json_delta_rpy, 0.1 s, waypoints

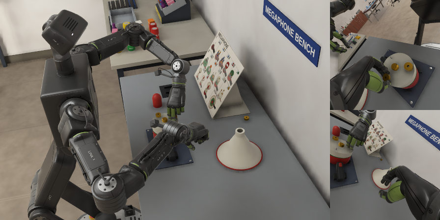R 447 -223 203, 15 15 -98, 70 68 21, 19, tips 15 30 124, 24 64 125, 6 64 125, -10 40 66, -21 39 59. L 419 72 121, 0 0 -100, 44 90 0, 15, tips 16 -30 124, 24 -59 126, 5 -60 125, -10 -43 56, -22 -42 51. Base. Camera 225 -1281 1163, 9 80 -59, 98 -17 -8

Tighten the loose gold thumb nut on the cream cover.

{"right": {"position": {"x": 0.3, "y": -0.2, "z": -0.9}, "rotation": {"roll": -0.2, "pitch": 0.2, "yaw": 0.5}, "thumb": {"thumb_x": 0.3, "thumb_y": -0.3, "thumb_z": -0.1}, "middle": {"middle_x": 0.0, "middle_y": -0.1, "middle_z": 0.0}, "ring": {"ring_x": 0.0, "ring_y": 0.1, "ring_z": 0.0}, "little": {"little_x": 0.7, "little_y": -0.3, "little_z": -0.6}}, "left": {"position": {"x": 0.5, "y": -0.7, "z": 0.2}, "rotation": {"roll": 0.1, "pitch": 0.0, "yaw": -28.7}, "grip": 0.01, "thumb": {"thumb_x": 1.8, "thumb_y": -26.0, "thumb_z": -9.3}, "index": {"index_x": -2.9, "index_y": 14.1, "index_z": -5.3}, "middle": {"middle_x": -0.2, "middle_y": 12.0, "middle_z": -5.7}, "ring": {"ring_x": -0.1, "ring_y": -0.3, "ring_z": -0.3}, "little": {"little_x": 0.7, "little_y": 0.8, "little_z": 0.6}}}
